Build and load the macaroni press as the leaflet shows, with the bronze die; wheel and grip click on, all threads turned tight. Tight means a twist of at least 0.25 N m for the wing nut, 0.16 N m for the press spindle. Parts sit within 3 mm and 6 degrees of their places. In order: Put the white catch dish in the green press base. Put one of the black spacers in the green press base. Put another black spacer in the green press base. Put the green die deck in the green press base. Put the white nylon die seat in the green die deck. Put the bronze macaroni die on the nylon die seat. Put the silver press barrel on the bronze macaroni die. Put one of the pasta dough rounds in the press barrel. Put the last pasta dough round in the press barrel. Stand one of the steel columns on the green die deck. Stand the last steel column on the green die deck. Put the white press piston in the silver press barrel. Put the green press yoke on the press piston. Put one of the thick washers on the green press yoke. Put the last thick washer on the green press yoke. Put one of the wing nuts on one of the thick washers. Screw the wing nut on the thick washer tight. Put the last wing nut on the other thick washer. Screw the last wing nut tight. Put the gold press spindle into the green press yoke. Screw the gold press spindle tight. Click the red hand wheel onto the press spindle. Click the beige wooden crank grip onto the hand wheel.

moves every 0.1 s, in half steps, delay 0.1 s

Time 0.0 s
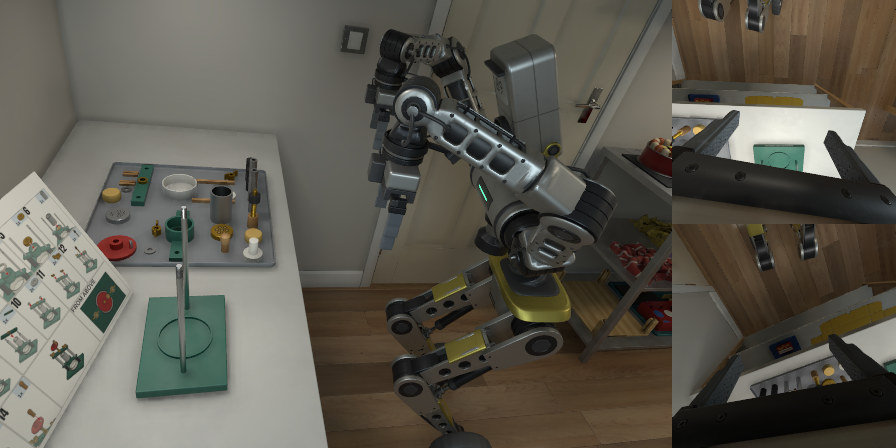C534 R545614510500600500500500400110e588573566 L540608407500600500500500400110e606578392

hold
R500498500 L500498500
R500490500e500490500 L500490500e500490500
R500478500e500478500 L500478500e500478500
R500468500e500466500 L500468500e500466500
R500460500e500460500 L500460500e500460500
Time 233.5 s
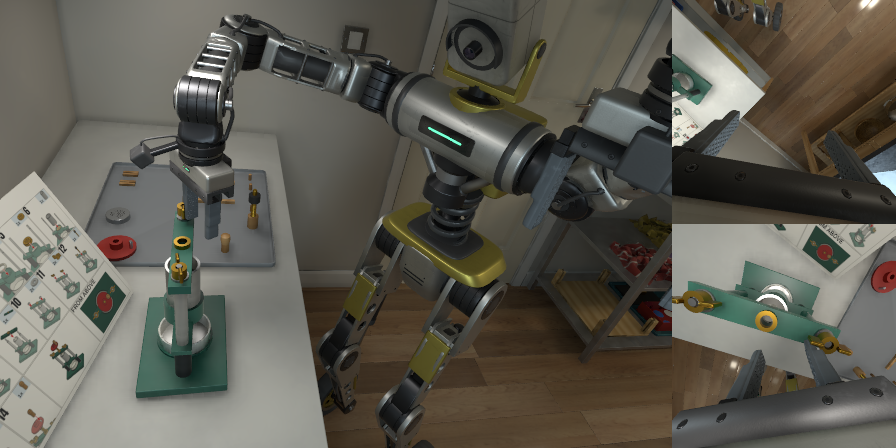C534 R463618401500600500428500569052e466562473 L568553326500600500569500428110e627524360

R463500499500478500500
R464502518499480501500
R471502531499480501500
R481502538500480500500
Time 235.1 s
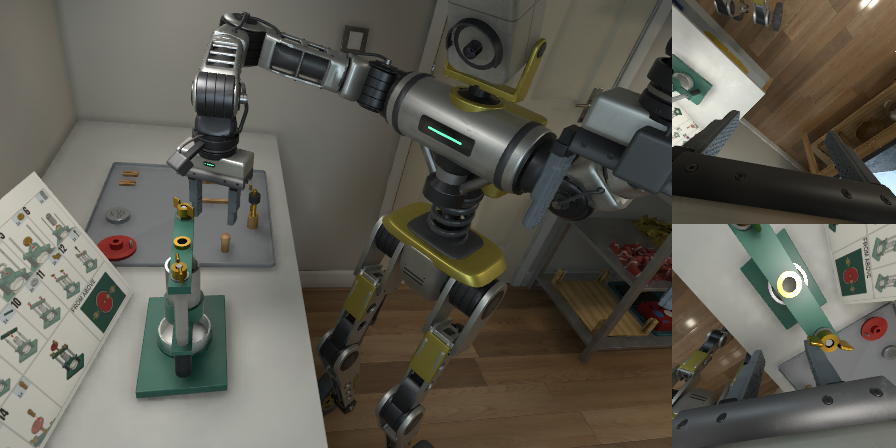C534 R469619409500600501401500516052e464563482 L568553326500600500569500428110e627524360

R474500475500480500500
R463502494499480501500
R459502506499480501500
R461502518500480500500
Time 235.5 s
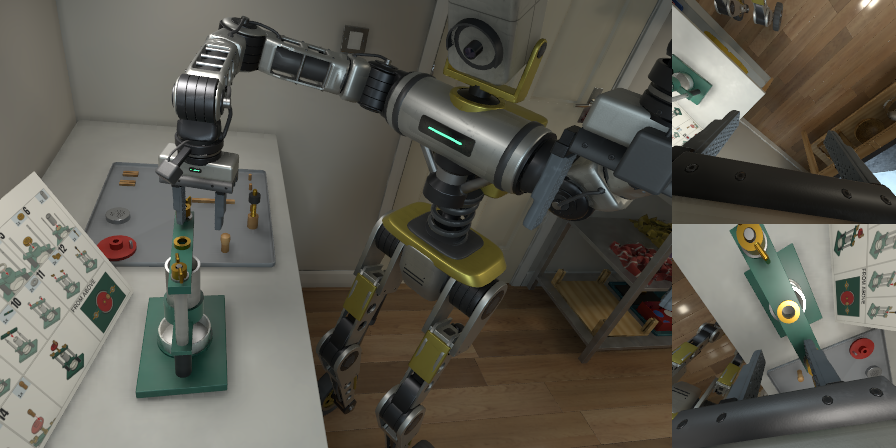C534 R463619405500600500400500500051e465564477 L569553326500600500569500428110e627524360

R470500532500480500500
R478500549500480500500
R489500558500478500500
R499500557500480500500
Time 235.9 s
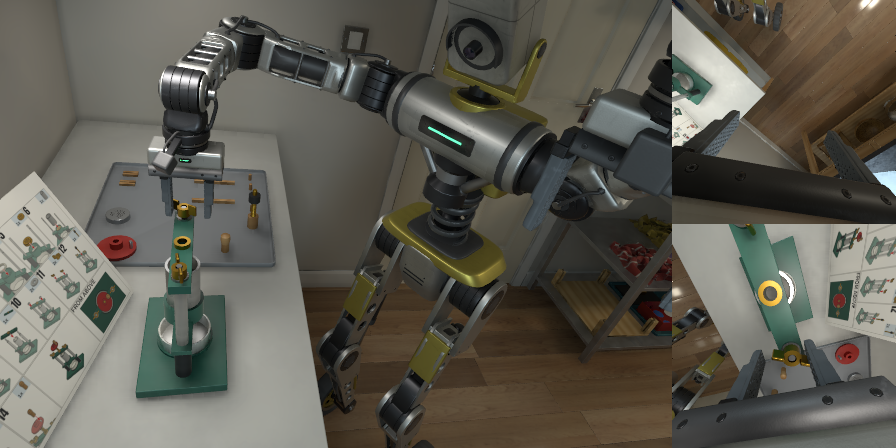C534 R458619413500600500401500485052e464565483 L568553326500600500569500428110e627524360

R515500544500480500500
R529500530500480500500
R536500518500478500500e502492520
R535500508500478500500
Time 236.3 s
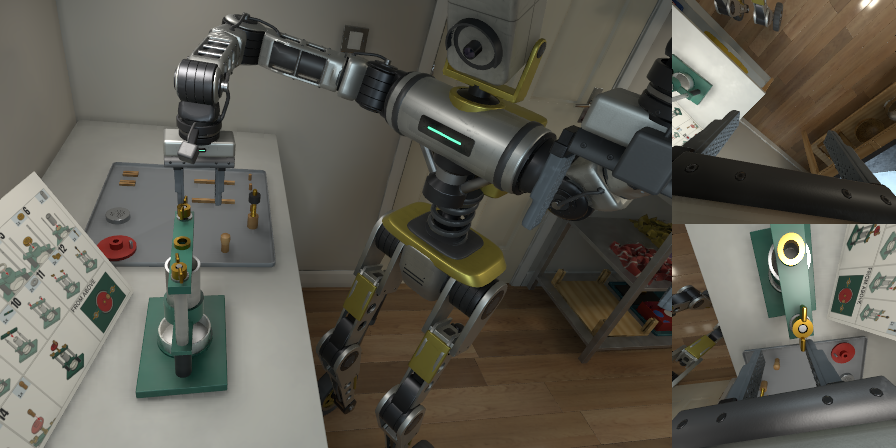C534 R461619421500600499405500470052e463565493 L568553326500600500569500428110e627524360

R536500491501480499500
R532502472501480499500
R524502458500478500500
R512502458500478500500
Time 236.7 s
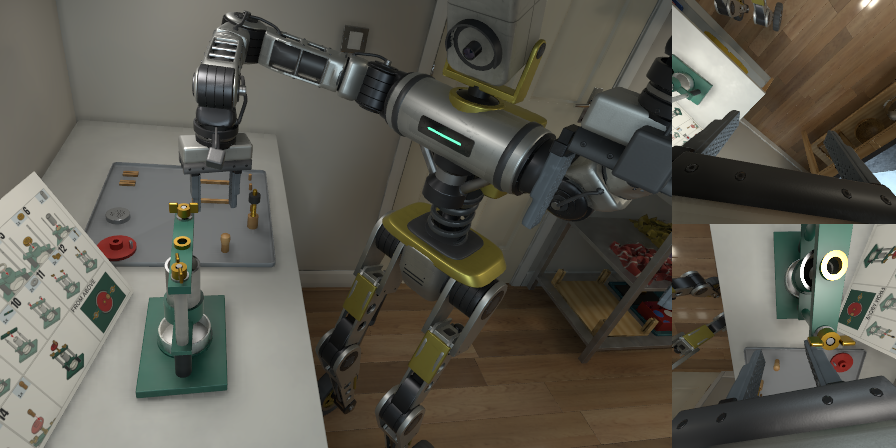C534 R468619417500600500411500454052e464564489 L568553326500600500569500428110e627524360

R497500462500480500500
R479500470500480500500
R466500479500480500500
R462500489500478500500
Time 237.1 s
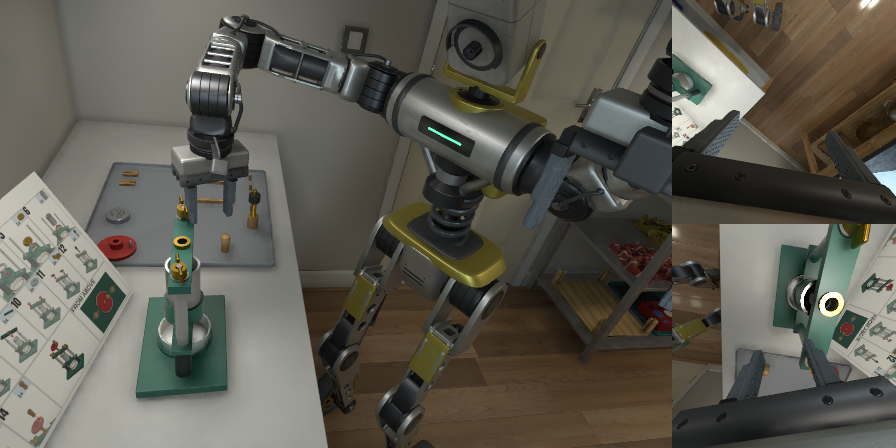C534 R466619411500600500418500443051e464564484 L568553326500600500569500428110e627524360

R457500505499478501500
R453500523499480501500
R455500537500480500500
R465500545500480500500
